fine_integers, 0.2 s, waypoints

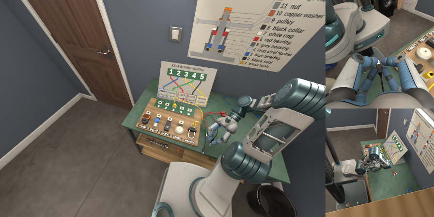R 330 0 107, -67 40 -62, 74 29 -61, 21, tips 0 -19 156, 18 0 155, 0 21 156, -22 0 156. Base. Head 20 52. Camera 11 188 707, 58 21 -79, 33 -94 0
32972,27,10684,-14721,-17031,1963,2117,0,-1949,15560,1807,0,15456,0,2068,15630,-2181,0,15631,0,0,0,3408,9086

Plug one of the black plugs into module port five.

34391,1243,14046,-16840,-17284,2845,1771,0,-1981,15557,1857,0,15471,0,1671,15430,-1783,0,15439,3,1,4,3403,9084
